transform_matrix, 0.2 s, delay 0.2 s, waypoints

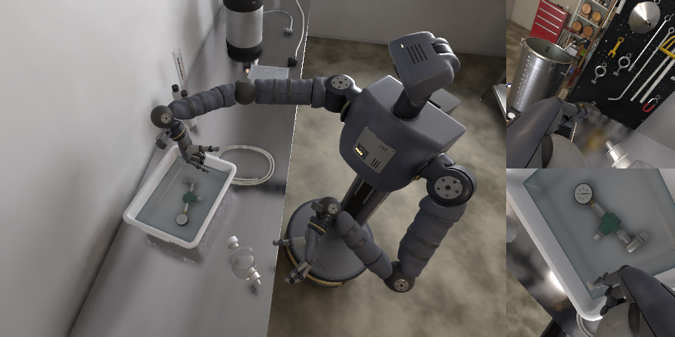R 542 -329 1112, -70 62 -36, 40 -8 -91, 71, tips 15 -12 123, 15 106 124, 6 43 75, -10 40 67, -21 39 60. L 539 86 1054, 86 -31 -41, -34 -94 0, 96, tips 15 12 123, 21 -106 124, 4 -106 125, -13 -107 122, -28 -104 102. Camera 762 238 1945, -32 -45 -83, -82 57 1
right matrix: 0.598 0.396 -0.697 0.542 0.779 -0.085 0.621 -0.329 0.187 -0.914 -0.359 1.112; gripper: 0.071; thumb: 0.015 -0.012 0.123; index: 0.015 0.106 0.124; middle: 0.006 0.043 0.075; ring: -0.010 0.040 0.067; little: -0.021 0.039 0.060
left matrix: 0.381 -0.340 0.860 0.539 -0.142 -0.940 -0.309 0.086 0.914 -0.004 -0.406 1.054; gripper: 0.096; thumb: 0.015 0.012 0.123; index: 0.021 -0.106 0.124; middle: 0.004 -0.106 0.125; ring: -0.013 -0.107 0.122; little: -0.028 -0.104 0.102

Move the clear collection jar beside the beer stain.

right matrix: 0.600 0.397 -0.694 0.542 0.777 -0.083 0.624 -0.328 0.190 -0.914 -0.358 1.111; gripper: 0.072; little: -0.021 0.039 0.059
left matrix: 0.384 -0.341 0.858 0.525 -0.136 -0.940 -0.313 0.039 0.913 0.004 -0.408 1.072
